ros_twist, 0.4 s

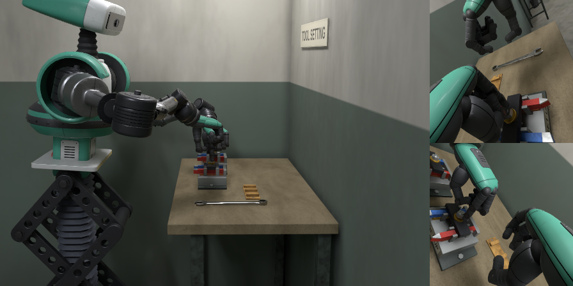R 405 -13 138, 20 16 -97, 75 61 26, 17, tips 17 24 106, 17 70 108, 7 43 74, -10 40 66, -22 39 59. L 413 90 91, 3 -30 -95, -34 89 -29, 0, tips 21 -44 80, 17 -50 125, 6 -44 75, -10 -40 66, -23 -39 60. Base. Camera 374 -1639 442, 3 98 -17, 100 -3 0

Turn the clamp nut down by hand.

right_twist: {linear: {x: 0.000, y: 0.000, z: 0.000}, angular: {x: 0.00, y: 0.00, z: 0.00}}
right_gripper: {position: 0.017}
right_thumb: {thumb_x: 0.000, thumb_y: 0.000, thumb_z: 0.000}
right_index: {index_x: 0.000, index_y: 0.000, index_z: 0.000}
right_middle: {middle_x: 0.000, middle_y: 0.000, middle_z: 0.000}
right_ring: {ring_x: 0.000, ring_y: 0.000, ring_z: 0.000}
right_little: {little_x: 0.000, little_y: 0.000, little_z: 0.000}
left_twist: {linear: {x: -0.028, y: 0.063, z: 0.001}, angular: {x: 0.00, y: 0.00, z: 0.00}}
left_gripper: {position: 0.000}
left_thumb: {thumb_x: 0.000, thumb_y: 0.000, thumb_z: 0.000}
left_index: {index_x: 0.001, index_y: -0.003, index_z: 0.001}
left_middle: {middle_x: 0.000, middle_y: 0.000, middle_z: 0.000}
left_ring: {ring_x: 0.000, ring_y: 0.000, ring_z: 0.000}
left_little: {little_x: 0.000, little_y: 0.000, little_z: 0.000}
cmd_vel: {linear: {x: 0.000, y: 0.000}, angular: {z: 0.000}}
